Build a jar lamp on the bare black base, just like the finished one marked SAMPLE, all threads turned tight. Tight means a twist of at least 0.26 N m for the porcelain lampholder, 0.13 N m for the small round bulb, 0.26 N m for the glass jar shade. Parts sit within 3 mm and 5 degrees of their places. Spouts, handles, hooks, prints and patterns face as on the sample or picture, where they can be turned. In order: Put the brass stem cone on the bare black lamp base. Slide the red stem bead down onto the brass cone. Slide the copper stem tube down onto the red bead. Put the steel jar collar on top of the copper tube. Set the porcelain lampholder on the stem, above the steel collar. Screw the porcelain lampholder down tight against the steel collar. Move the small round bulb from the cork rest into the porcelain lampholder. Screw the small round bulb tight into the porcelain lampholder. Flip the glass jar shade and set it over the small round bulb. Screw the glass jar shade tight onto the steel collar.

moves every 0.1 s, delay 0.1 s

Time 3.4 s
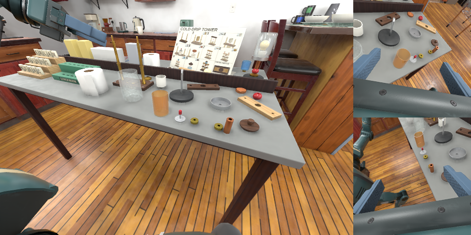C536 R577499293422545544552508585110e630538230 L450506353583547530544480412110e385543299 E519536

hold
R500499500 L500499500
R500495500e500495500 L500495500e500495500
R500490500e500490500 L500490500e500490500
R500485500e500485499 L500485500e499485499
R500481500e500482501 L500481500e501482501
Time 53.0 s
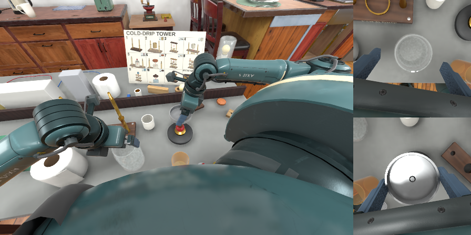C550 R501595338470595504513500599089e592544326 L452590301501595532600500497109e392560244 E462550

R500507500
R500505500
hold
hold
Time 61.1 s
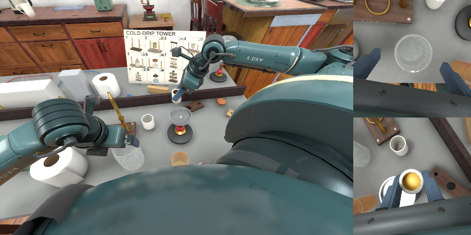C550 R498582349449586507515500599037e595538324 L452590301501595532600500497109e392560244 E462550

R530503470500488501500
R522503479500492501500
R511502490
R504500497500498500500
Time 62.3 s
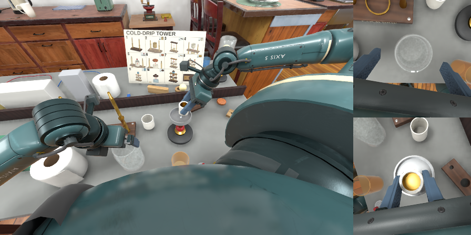C550 R502586338449586499499500600037e601519317 L452590301501595532600500497109e392560244 E462550

R496510500
R500510499
R500510499
R501510499
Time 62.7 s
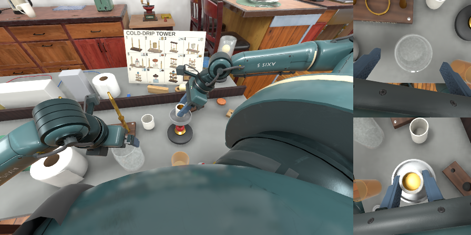C550 R500589338448585500499499600037e599526320 L452590301501595532600500497109e392560244 E462550

hold
hold
hold
R500503499
R500497499
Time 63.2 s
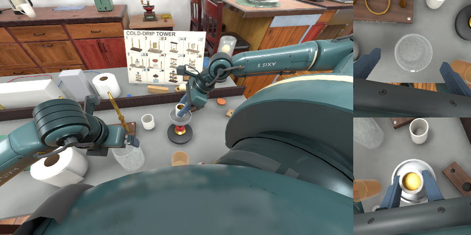C550 R500589339448585500499499600037e599525320 L452590301501595532600500497109e392560244 E462550

hold
R499499499
R499506500
R500511501
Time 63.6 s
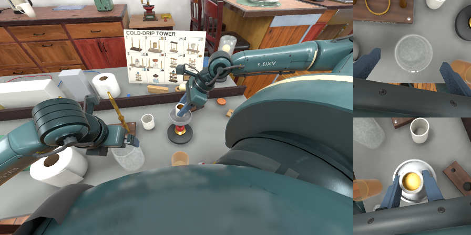C550 R499589338448586499499500600037e599526320 L452590301501595532600500497109e392560244 E462550

hold
R501510501
hold
hold
R502503501
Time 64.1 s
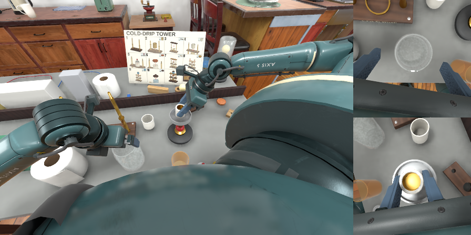C550 R499589338448585500499500600037e599526320 L452590301501595532600500497109e392560245 E462550

R503497501
hold
R501499500
R500506499
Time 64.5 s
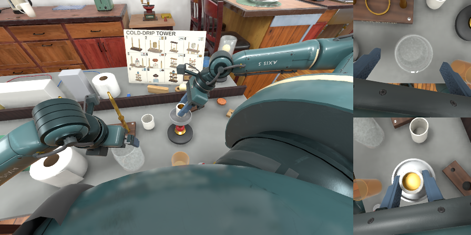C550 R500589338448586499499500600037e600525319 L452590301501595532600500497109e392560244 E462550

R500510500
R501510500
hold
hold
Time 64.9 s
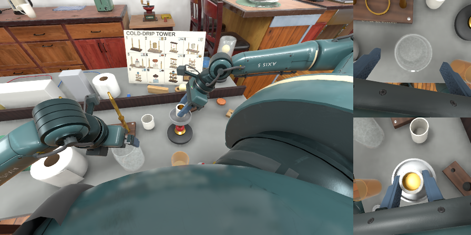C550 R500590339447585500499499600037e599525320 L452590301501595532600501497109e392560245 E462550

R500503501
R500497501
hold
R499499500
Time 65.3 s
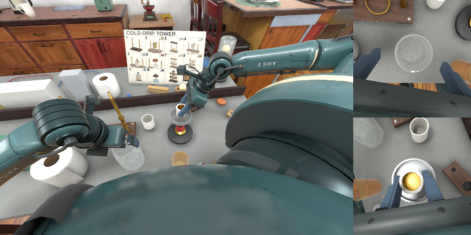C550 R500589338449586499499500600037e599525320 L452590301501595532600500497109e392560244 E462550

R499506500
R500511500
R501510500
hold
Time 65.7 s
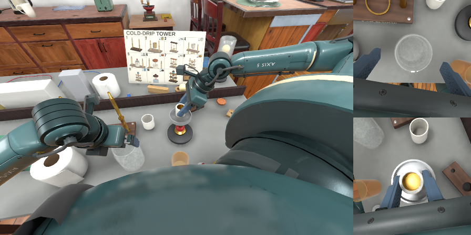C550 R500589339448585500499500600037e599526320 L452590301501595532600501497109e392560244 E462550

hold
hold
R501503499
R501497497
hold
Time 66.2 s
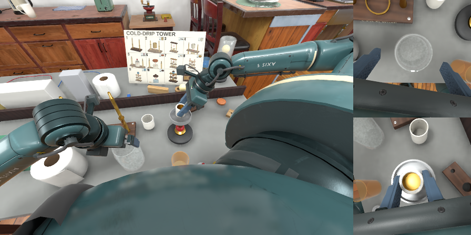C550 R500589339448585500499500600037e599525320 L452590301501595532600500497109e392560244 E462550

R500499499
R500506500
R500511500
R500508500
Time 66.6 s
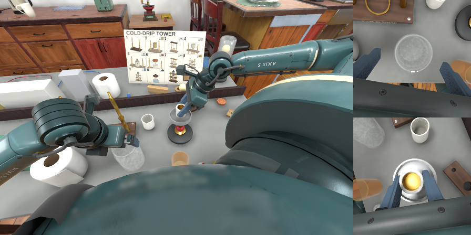C550 R500590338449586499499500600037e599526320 L452590301501595532600500497109e392560244 E462550

R501504500
hold
hold
R501502500
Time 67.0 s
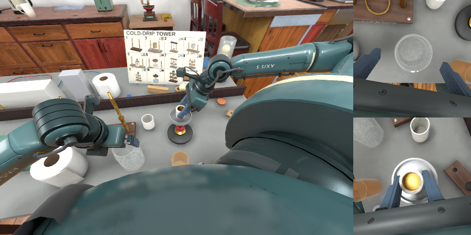C550 R500591338448585499499501600037e599526320 L452590301501595532600500497109e392560244 E462550

R501501500500500499540
R500501500500500500540
R500501500501500500539
hold
hold
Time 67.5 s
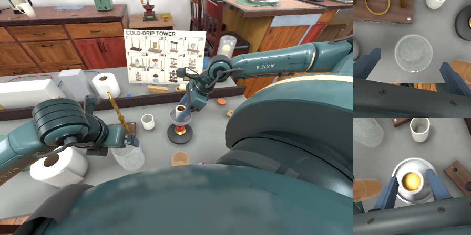C550 R500591338448586499499500600057e599526320 L452590301501595532600500497109e392560244 E462550

hold
hold
hold
R500500500500500499500
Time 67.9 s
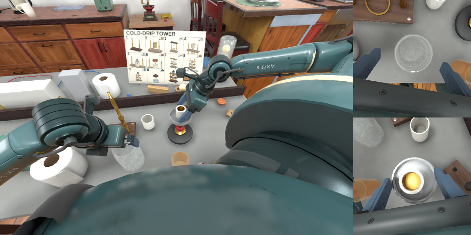C550 R500591338448586500499500600078e599526320 L452590301501595532600500497109e392560244 E462550

R501500500500500494500
R501500501500500489500
R501500501500500486500
R502501501500501484500
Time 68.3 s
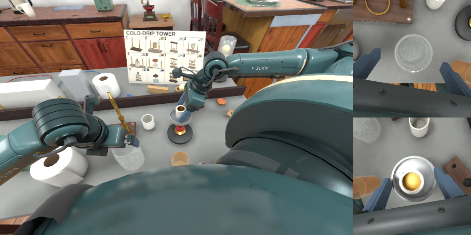C550 R500591338458591499499500600078e598533322 L452590301501595532600500497109e392560244 E462550

R503501501500501483500
R503500501500500483500
R502500500500500483500
R502500500500500483500
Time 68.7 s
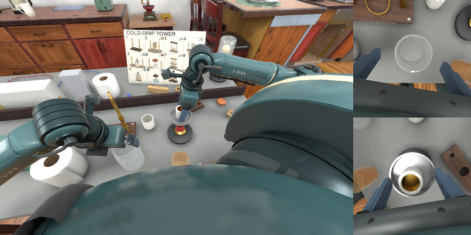C550 R501591338480598499499501600078e587551329 L452590301501595532600500497109e392560244 E462550

R502499500501500485500e472509515
R502499500501497488500e479497513
R502500500501480492500e491487510
R501500500500461497500
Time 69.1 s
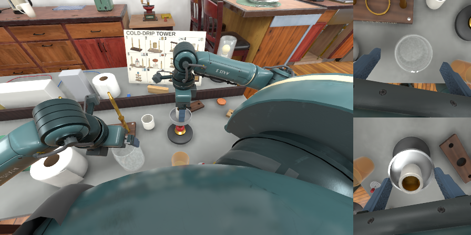C550 R501591338499600500495500600078e576556335 L452590301501595532600500497109e392560244 E462550

R500500500499450500500
R500500499499448500500
R500500500499448500500
R500500500500448500500
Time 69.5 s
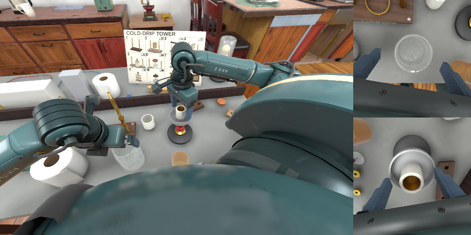C550 R501591338500600500432500573078e575553336 L452590301501595532600500497109e392560244 E462550

R500500500500449500500
R500500500500448500500
R500500500499448500500
R500500500499448500500
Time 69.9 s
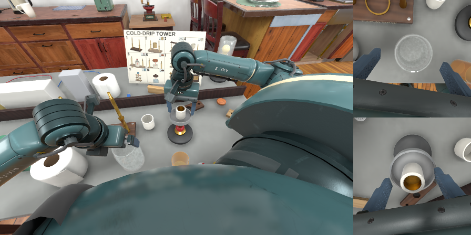C550 R502591338500600500400500509078e575552336 L452590301501595532600500497109e392560244 E462550

R500500500500449500500
R500500500500449500500
R500500500500449500500
R500500500499448499500
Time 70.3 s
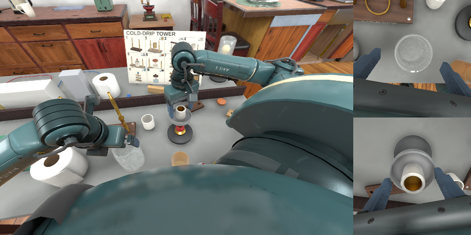C550 R501591338500600500420500440078e576551337 L452590301501595532600500497109e392560244 E462550

R500500500499448499500
R500500500500452500500
R500500500500469500500
R500500500500487500500
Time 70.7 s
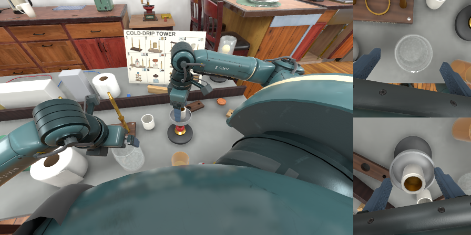C550 R502591338500600500477500403078e575550337 L452590301501595532600500497109e392560244 E462550

hold
hold
R501500500500501500460
R501500500500501500460
R500500500500500500460
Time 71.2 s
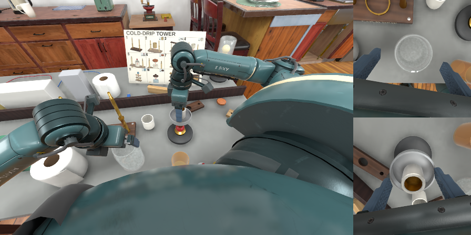C550 R502591338500600500482500402077e575550337 L452590301501595532600500497109e392560244 E462550

R499500500500500500460
R500500500500500500460
R500500500500500500460
R500500500500500500460
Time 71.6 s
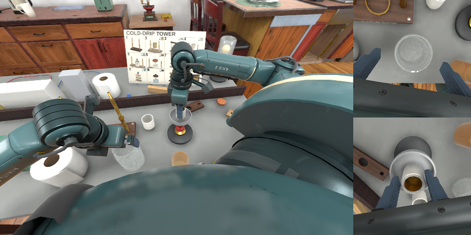C550 R501591338500600500482500402041e575550337 L452590301501595532600500497109e392560244 E462550

hold
R501500502500504500500
R501500502500522500500
R501500502501542500500
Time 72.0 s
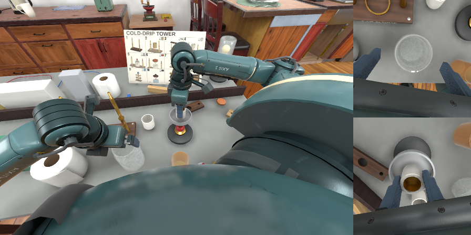C550 R501591337500600500480500402038e575550337 L452590301501595532600500497109e392560244 E462550

R501501502501553500500
R501501502501555500500
R501501502501556500500
R501501502501556500500
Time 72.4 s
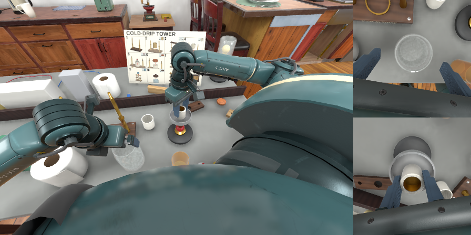C550 R501591337500600499425500434037e575551337 L452590301501595532600500497109e392560244 E462550

R501501502501556499500
R501501502501556499500
R501501502501556499500
R501501502501556499500
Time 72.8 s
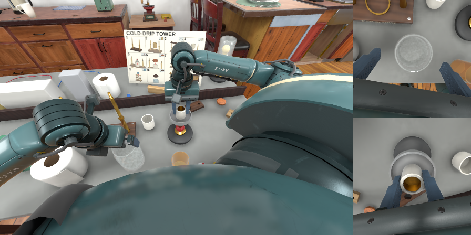C550 R501591337500600499400500506037e575552336 L452590301501595532600500497109e392560244 E462550

R502501502501556499500
R502501502501556499500
R502501502501556498500e499500501
R502501502501556498500
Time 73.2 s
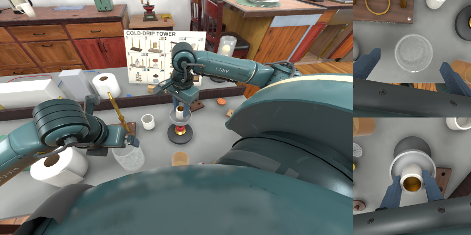C550 R501591337499600499434500575037e575553336 L452590301501595532600500497109e392560244 E462550

R502501502501556498500
R502501502501555498500
R502501502501556498500
R502501502500556498500
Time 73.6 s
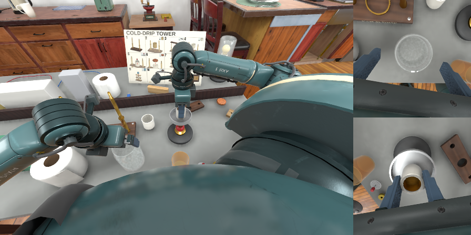C550 R501591338499600499505501600037e575553336 L452590301501595532600500497109e392560244 E462550

R502501501500556498500e500495502
R502501501500556498500
R502501501500556498500
R502501501500555498500
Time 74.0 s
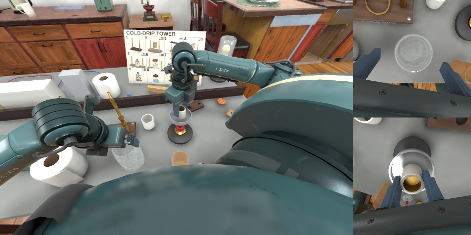C550 R501591338499600500575501566037e576552336 L452590301501595532600500497109e392560244 E462550

R502501501500556499500
R502502501500556499500
R502502501500556499500
R501502501500556499500e499499501
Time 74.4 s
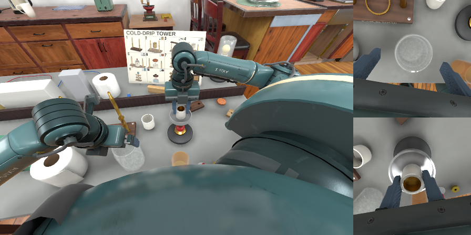C550 R501591338499600500600501495037e575554336 L452590301501595532600500497109e392560244 E462550

R501502501500555499500e501493502
R501502501500556500500
R501502501500556500500
R501502501500553500500
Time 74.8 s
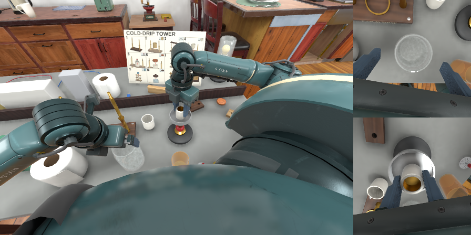C550 R501591338500600500567500426037e575552336 L452590301501595532600500497109e392560244 E462550

R501502501500534500500
hold
hold
hold
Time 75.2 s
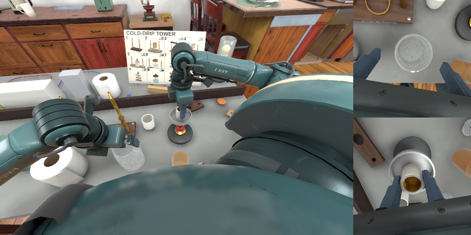C550 R501591338500600500524500403037e575553336 L452590301501595532600500497109e392560244 E462550

R501502501500501500510
hold
hold
hold
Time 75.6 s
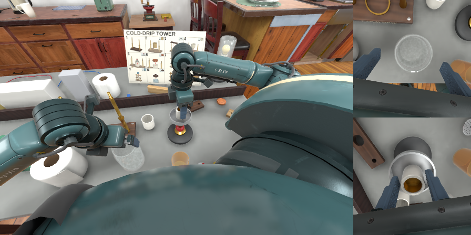C550 R502592338500600500523500403047e575553336 L452590301501595532600500497109e392560244 E462550

R500499500500488500500
R500500500500467500500
R500500500499452500500
R500500500499447500500
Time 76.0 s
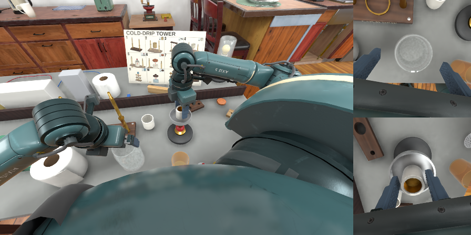C550 R502592338500600500551500414047e575553336 L452590301501595532600500497109e392560244 E462550

R499500500500445500500
R499500500500444500500
R500500500500445500500
R500500500500445500500
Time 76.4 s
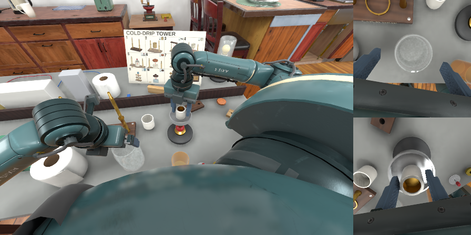C550 R501592338500600500597500474047e575552336 L452590301501595532600500497109e392560244 E462550

R500500500500445500500
R500500500499445500500
R500500500499446500500
R500500500500445500500
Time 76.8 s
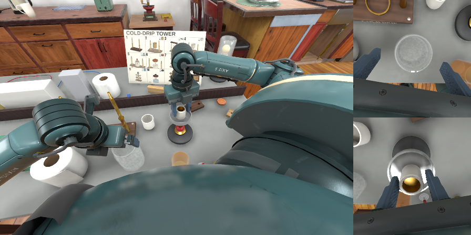C550 R501592338500600499587500550047e575551336 L452590301501595532600500497109e392560244 E462550

R500500500500446500500
R500500500500445500500
R500500500499445500500
R500500500500445500500
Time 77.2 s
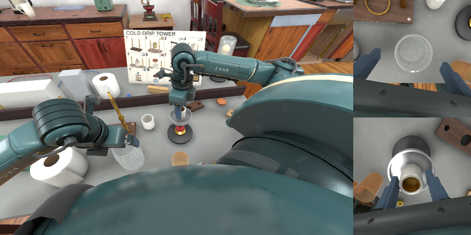C550 R501592338500600500526500596047e576551337 L452590301501595532600500497109e392560244 E462550

R500500501500445500500
R500500500500445500500
R500500500499445500500e501494501
R500500500499446500500
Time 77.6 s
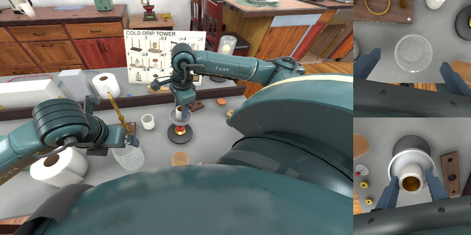C550 R501592338500600500451500587047e576550337 L452590301501595532600500497109e392560244 E462550

R500500500500446500500
R500500500500445500500
R500500500500445500500
R500500500499445499500
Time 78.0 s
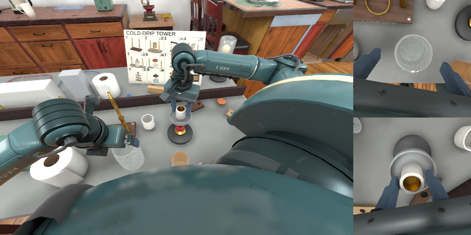C550 R501592338500600500404500528047e576548337 L452590301501595532600500497109e392560244 E462550

R500500500499445499500
R500500500499445500500
R500500500500445500500
R500500500500445500500
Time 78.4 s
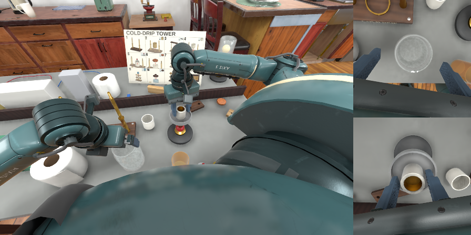C550 R502592338500600499413500452047e576548337 L452590301501595532600500497109e392560244 E462550

R500500500500445500500
R500500500499445500500
R500500500499457500500
R500500500500478500500
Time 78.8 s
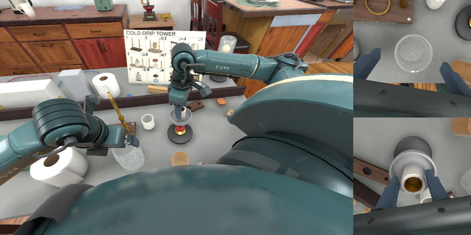C550 R502592338500600500471500404047e576547337 L452590301501595532600500497109e392560244 E462550

hold
hold
R500500500500500500460
R500500500500500500460
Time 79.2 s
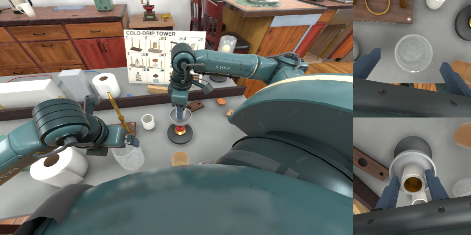C550 R501592338500600500482500402047e576547337 L452590301501595532600500497109e392560244 E462550

R500500500500500500460
R501500502500501500462
hold
hold
R500500501500512500500
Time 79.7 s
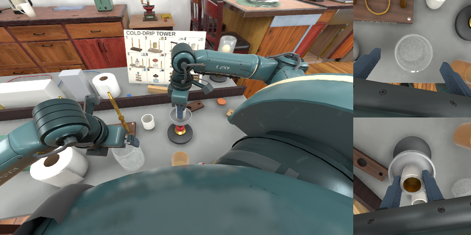C550 R501592338500600500482500402037e576547337 L452590301501595532600500497109e392560244 E462550

R500500501500533500500
R500500502501548500500
R501500502501554500500
R501500502501556500500
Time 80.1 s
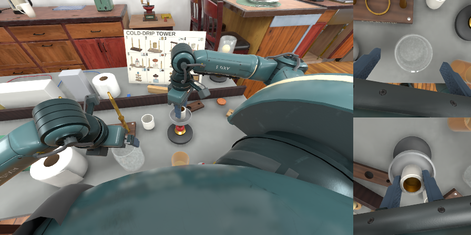C550 R501592337500600500447500415037e576548337 L452590301501595532600500497109e392560244 E462550

R501500502501557500500e500498500
R501500502501556500500
R501500502501556499500
R501500502501556499500
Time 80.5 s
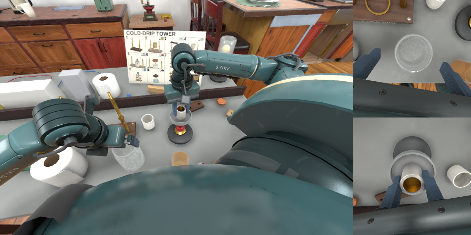C550 R501592337500600499403500477037e576548337 L452590301501595532600500497109e392560244 E462550

R501500502501556499500
R501500502501556499500
R502500502501556499500
R502500502501556499500
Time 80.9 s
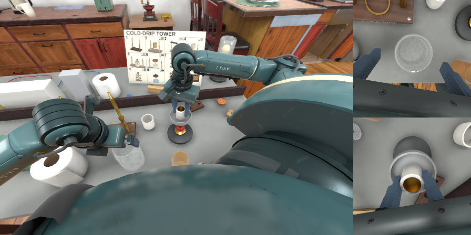C550 R501592337499600499415500553037e576549337 L452590301501595532600500497109e392560244 E462550

R502500502501556499500
R502500502501556499500
R502500502501556498500
R502500502501556498500
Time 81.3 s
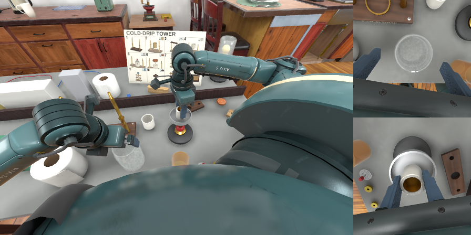C550 R501592337499600499476500597037e576550337 L452590301501595532600500497109e392560244 E462550

R502500502501556499500
R502500501500556499500
R502500501500556498500
R502500501500555499500e498498501
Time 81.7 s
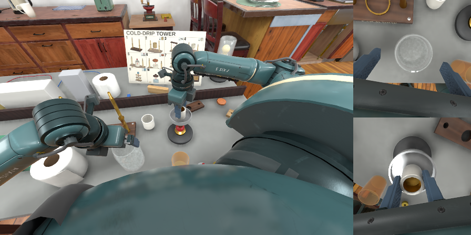C550 R501592338499600500552501585037e576551336 L452590301501595532600500497109e392560244 E462550

R502500501500555499500
R502500501500556499500
R502500501500556499500
R502500501500556499500
